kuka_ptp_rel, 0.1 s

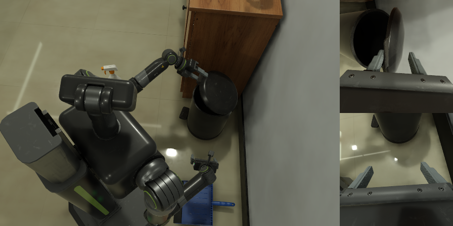R joints -9 2 94 35 -59 127, 430 -165 259, 47 45 -76, 65 -75 -4, 110. L joints 27 11 88 -132 71 41, 649 130 493, 54 -62 -57, 27 -51 82, 56. Torso joints 311. Camera -46 -358 1649, 33 33 -89, 76 -65 4

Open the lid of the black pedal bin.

L: PTP_REL {A1 2.54, A2 -0.99, A3 0.10, A4 -1.96, A5 2.53, A6 2.16}
L: GRIP(56.0)
